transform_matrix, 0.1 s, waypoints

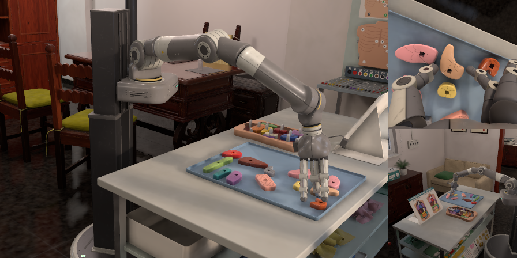R 764 -415 852, 24 -5 -97, -19 -98 0, 66, tips 0 -46 176, 30 123 159, 0 44 178, -30 125 157. Base. Camera 596 -1759 1450, -17 93 -31, 98 19 4
matrix: 0.952 -0.190 0.240 0.764 -0.184 -0.982 -0.050 -0.415 0.245 0.004 -0.970 0.852; gripper: 0.066; thumb: 0.000 -0.046 0.176; index: 0.030 0.123 0.159; middle: 0.000 0.044 0.178; ring: -0.030 0.125 0.157
base: 0.000 0.000 0.000

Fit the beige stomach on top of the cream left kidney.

matrix: 0.952 -0.189 0.241 0.764 -0.184 -0.982 -0.043 -0.415 0.245 -0.003 -0.970 0.850; gripper: 0.067; index: 0.030 0.125 0.157
